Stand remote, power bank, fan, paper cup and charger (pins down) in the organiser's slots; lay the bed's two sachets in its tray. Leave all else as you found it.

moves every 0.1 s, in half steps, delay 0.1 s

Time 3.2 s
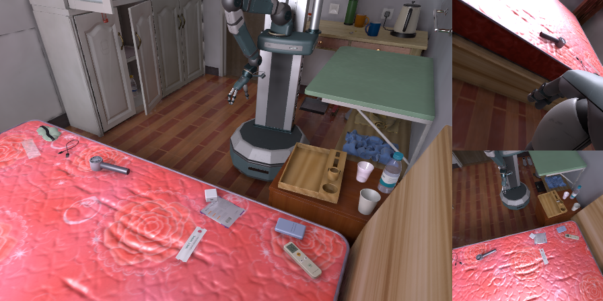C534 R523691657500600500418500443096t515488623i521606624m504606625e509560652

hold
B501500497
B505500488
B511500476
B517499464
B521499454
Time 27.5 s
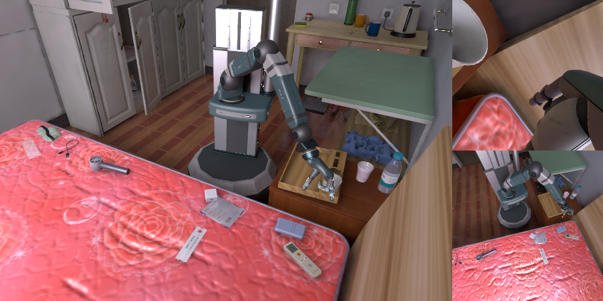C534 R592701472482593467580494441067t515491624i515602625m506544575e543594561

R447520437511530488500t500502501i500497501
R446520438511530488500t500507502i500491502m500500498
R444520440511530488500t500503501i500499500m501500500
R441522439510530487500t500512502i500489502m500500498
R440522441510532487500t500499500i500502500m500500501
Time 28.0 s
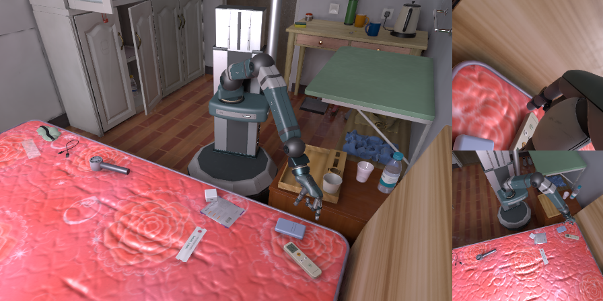C534 R578707455486598483560495420057t515497626i515594627m506544573e538605551

R438520442510532487500t500509501i500491501m500500499
R435520444508530488500t500494499i500506499m500500502
R434522446508530488500t500508501i500494501m500500499
R439520452508528488500t500494498i500510497m500500501
R448516460505524491500t500495498m500500501
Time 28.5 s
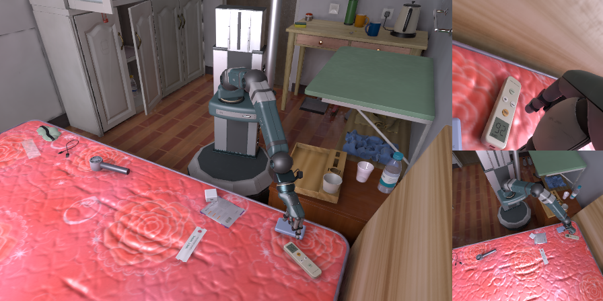C534 R562713440495600496533498406051t515501626i515590628m506544573e531618543

R463510473502516493500
R483504488i500506498
Ri500505498
R498498501500500500500i500506498
Rt500511501i500497500m500500499
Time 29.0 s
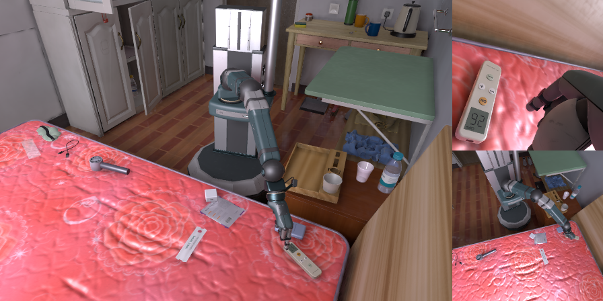C534 R554715434500600500521500402057t515496625i515593627m506544574e528625540

Rt500501500i500505498m499500500
R500500500t500498500i500505498m500500501
R507502499497494502500t500495499m500500501
R516504500493486508500
R523506500492480512500i500505498
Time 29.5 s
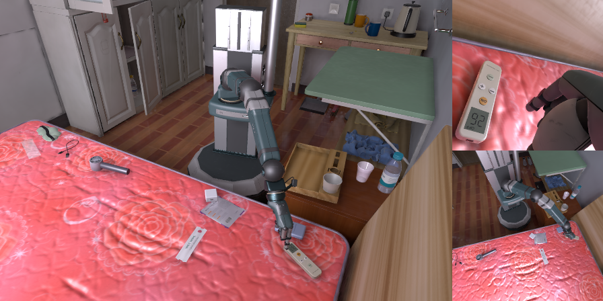C534 R555715434499600499522499403056t515498625i516592627m506544575e528625540

R528506500488474514500
R532508502487472516500t500508501i500502500m500500499
R532508502485472517500t500520501i500489501m500500497
R532508502485472517500t500498500i500504498m500500499
R535508503485472517500t500493499m500500501
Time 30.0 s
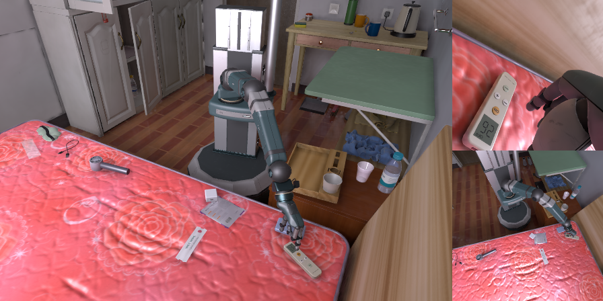C534 R562717434487598486545493411048t515505625i516591628m506544574e532626541

R534510504485472517500t500488499
R534510504484472518500
R534508504484472518500
R532508505484474518500
R534508504484474518500
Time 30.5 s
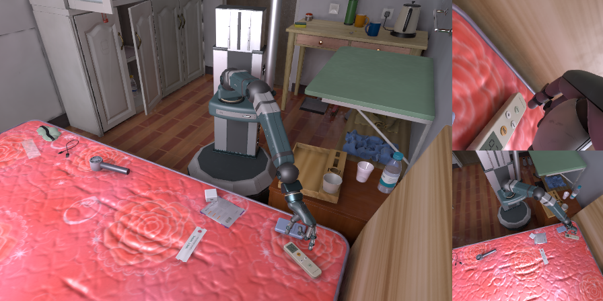C534 R570719434477592467568491428059t515497624i515597625m506544574e536627542

R534510504484474518500
R532510505484476518500
R533510507484476518500
R533512507482476519500
R529516505484478518500
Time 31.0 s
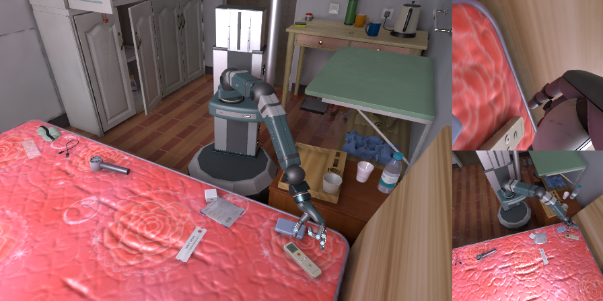C534 R579721434472580447585495448059t515496624i515597625m506544574e541630543

R524530504487484513500
R515544503491490507500
R502546499495496504500
R489536493
R478522489500504500500
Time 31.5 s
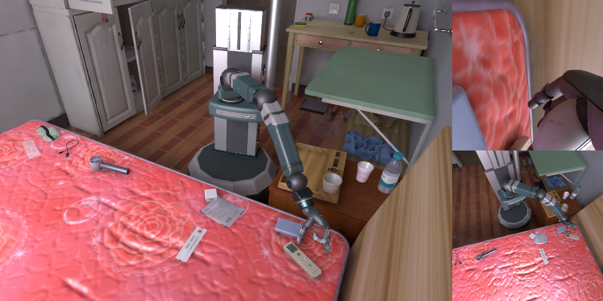C534 R584730434472571435591500460059t515496624i515597625m506544574e544638543

R470508485500504500500
R466500483500504500500
R469498484500506500500
R480496491
R492494499
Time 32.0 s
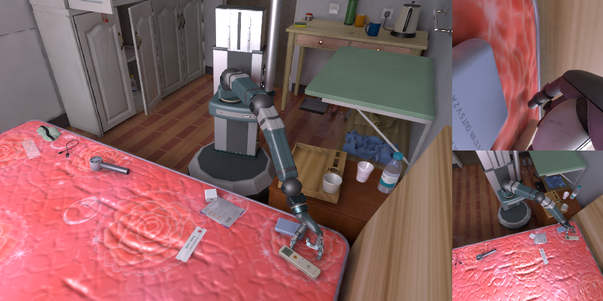C534 R576733430469571437590500456059t515496624i515597625m506544574e540642541

R497494502
hold
R500498500
hold
hold
R500482500
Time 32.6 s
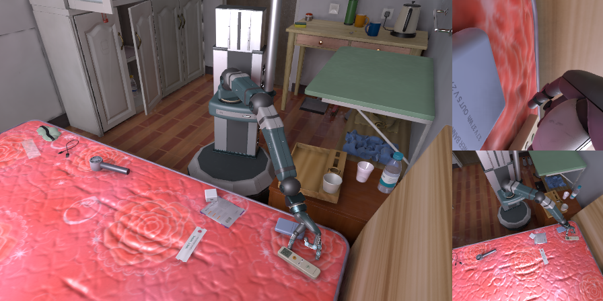C534 R575732430468571437589500455059t515496624i515597625m506544574e540640541

R498460501t500501500i500499500
R493456501504508492500t500504501i500495501m500500499
R484464500509516483500t500502500i500498500m500500499
R479474499511520478500t500503501i500496501
R479484499511522476500t500500499i500500499m500500501
